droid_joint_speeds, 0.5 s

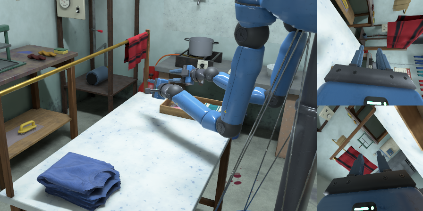R joints -14 0 108 -6 -31 -52, 632 -95 176, 96 17 -24, -30 49 -82, 39. L joints -12 1 101 19 -23 -125, 639 73 160, 93 -32 -18, 7 -32 95, 38. Torso joints 670. Base. Camera -430 1328 759, 58 -72 -39, -77 -64 5

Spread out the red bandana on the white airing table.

[0.07, 0.09, -0.27, 0.03, 0.55, -0.30, 0.59, -0.05, 0.04, -0.22, 0.19, 0.54, -0.09, 0.57, 0.000, 0.000, 0.000, 0.000]
